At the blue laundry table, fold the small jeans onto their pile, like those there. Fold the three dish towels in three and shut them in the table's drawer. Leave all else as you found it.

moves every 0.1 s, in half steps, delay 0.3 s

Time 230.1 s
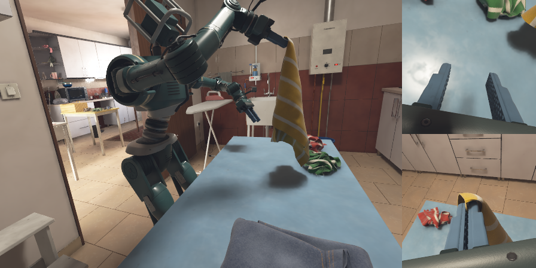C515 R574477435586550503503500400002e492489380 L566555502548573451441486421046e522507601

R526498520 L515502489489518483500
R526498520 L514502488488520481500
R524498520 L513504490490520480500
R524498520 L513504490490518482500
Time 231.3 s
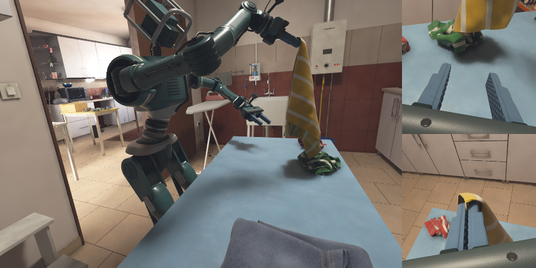C515 R590475446587550503503500400002e501485394 L574557495543539419412499453046e519509602

hold
hold
hold
hold
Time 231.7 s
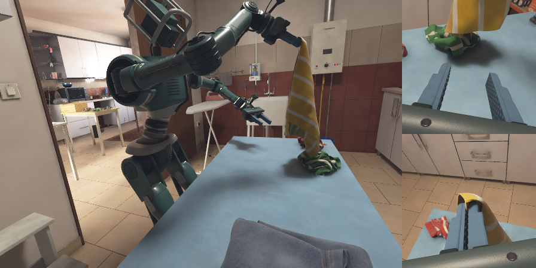C515 R590475447587550503503500400002e502485394 L574557495542538417411500455046e520509602

hold
hold
hold
hold
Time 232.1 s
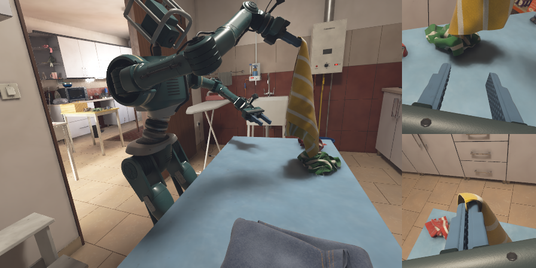C515 R590475447587550503503500400002e502485394 L574557495542538417411500455046e520509602

hold
hold
hold
hold
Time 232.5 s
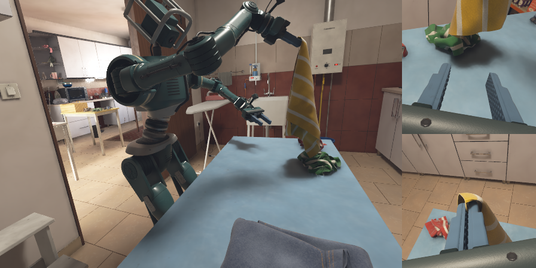C515 R590475447587550503503500400002e502485394 L574557495542538417411500455046e520509602

hold
hold
hold
hold
